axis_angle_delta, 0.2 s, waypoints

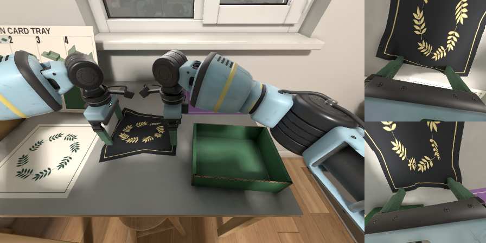R 555 26 796, -5 0 -100, 100 0 -5, 107. L 560 235 793, 0 0 -100, -100 -1 0, 107. Base. Head 0 46. Camera 239 -1 1155, 70 0 -72, 0 -100 0

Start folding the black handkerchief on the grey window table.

right position: 0.0 -0.1 -0.6; rotation: -0.13 0.99 -0.07 1.4; gripper: 10.8
left position: -2.1 0.6 -0.6; rotation: 0.99 -0.08 -0.10 0.3; gripper: 10.8
base: 0.0 0.0 0.0
head: 0.0 -0.6
